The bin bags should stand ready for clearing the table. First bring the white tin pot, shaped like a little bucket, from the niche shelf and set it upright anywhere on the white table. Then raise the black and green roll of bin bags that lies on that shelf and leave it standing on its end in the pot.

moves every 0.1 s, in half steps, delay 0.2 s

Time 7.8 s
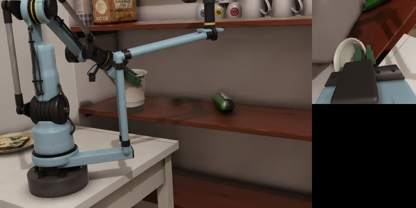C514 R480563598566559546526540412016

R412520429500508500500
R414528430500508500500
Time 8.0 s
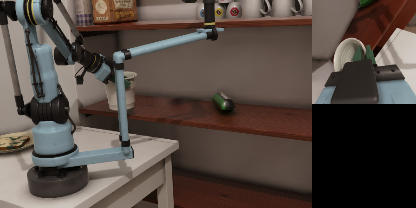C514 R471564591568559544524539411016

R415534431499508502500
R418540430499508502500
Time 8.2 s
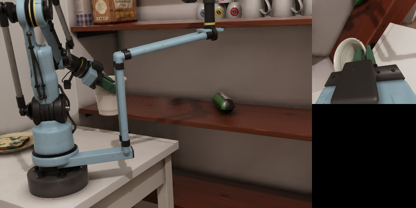C514 R460566581569558542521540411016

R424546432499506502500
R437554442499506502500
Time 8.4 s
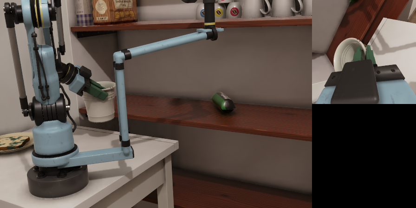C514 R453569576570559541519540410016

R450558454499506502500
R470554473
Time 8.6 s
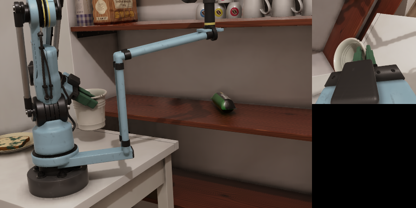C514 R443575567571559539517540410016

R487546487
R496532495
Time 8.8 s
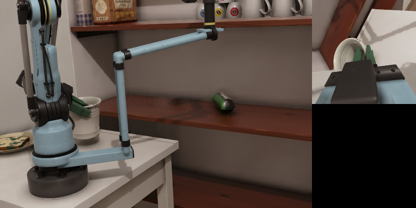C514 R439581562572559538515540409016

R498520499
hold
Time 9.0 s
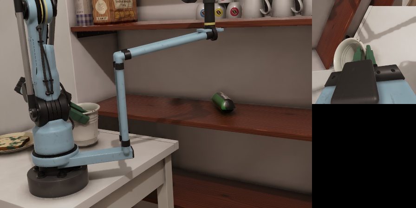C514 R438586561572559537515539409016

hold
hold
